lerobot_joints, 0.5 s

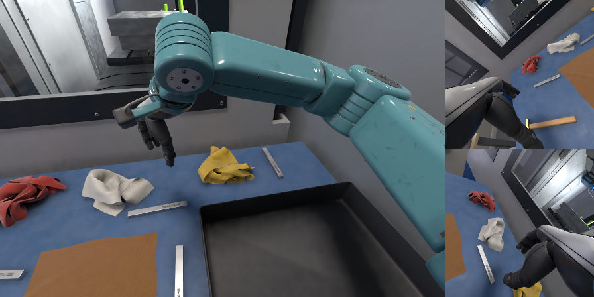R joints 107 30 -74 109 66 -89 62, 544 -68 209, 0 0 -100, 97 25 1, 58, tips 15 11 124, 21 83 126, 4 83 125. L joints -9 71 61 133 84 -97 26, 380 421 210, 0 0 -100, -100 0 0, 96, tips 15 12 123, 21 -106 124, 4 -106 125. Torso joints 199. Base. Head -26 37. Camera 194 -38 465, 72 -35 -61, -43 -90 0
{"right_j1.pos": 107.3, "right_j2.pos": 30.1, "right_j3.pos": -74.0, "right_j4.pos": 109.0, "right_j5.pos": 66.0, "right_j6.pos": -88.7, "right_j7.pos": 61.6, "right_grip.pos": 60, "right_thumb_x.pos": 15.2, "right_thumb_y.pos": 10.6, "right_thumb_z.pos": 124.5, "right_index_x.pos": 21.1, "right_index_y.pos": 83.1, "right_index_z.pos": 125.6, "right_middle_x.pos": 4.1, "right_middle_y.pos": 83.2, "right_middle_z.pos": 125.4, "left_j1.pos": -8.6, "left_j2.pos": 71.2, "left_j3.pos": 61.3, "left_j4.pos": 133.2, "left_j5.pos": 83.8, "left_j6.pos": -97.3, "left_j7.pos": 26.5, "left_grip.pos": 100, "left_thumb_x.pos": 15.1, "left_thumb_y.pos": 12.0, "left_thumb_z.pos": 123.1, "left_index_x.pos": 21.2, "left_index_y.pos": -105.7, "left_index_z.pos": 124.2, "left_middle_x.pos": 4.1, "left_middle_y.pos": -106.2, "left_middle_z.pos": 125.3, "t1.pos": 198.6, "forward.pos": 0.0, "left.pos": 0.0, "turn_left.pos": 0.0, "pan.pos": -25.7, "tilt.pos": 37.2}

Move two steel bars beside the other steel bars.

{"right_j1.pos": 100.0, "right_j2.pos": 52.3, "right_j3.pos": -70.3, "right_j4.pos": 115.5, "right_j5.pos": 76.9, "right_j6.pos": -74.5, "right_j7.pos": 31.4, "right_grip.pos": 38, "right_thumb_x.pos": 15.2, "right_thumb_y.pos": 24.2, "right_thumb_z.pos": 123.5, "right_index_x.pos": 21.1, "right_index_y.pos": 70.3, "right_index_z.pos": 124.6, "right_middle_x.pos": 4.1, "right_middle_y.pos": 74.2, "right_middle_z.pos": 124.4, "left_j1.pos": -8.6, "left_j2.pos": 71.2, "left_j3.pos": 61.3, "left_j4.pos": 133.2, "left_j5.pos": 83.7, "left_j6.pos": -97.4, "left_j7.pos": 26.5, "left_grip.pos": 100, "left_thumb_x.pos": 15.1, "left_thumb_y.pos": 12.0, "left_thumb_z.pos": 123.1, "left_index_x.pos": 21.2, "left_index_y.pos": -105.6, "left_index_z.pos": 124.2, "left_middle_x.pos": 4.1, "left_middle_y.pos": -106.2, "left_middle_z.pos": 125.3, "t1.pos": 198.6, "forward.pos": 0.0, "left.pos": 0.0, "turn_left.pos": 0.0, "pan.pos": -25.7, "tilt.pos": 37.2}
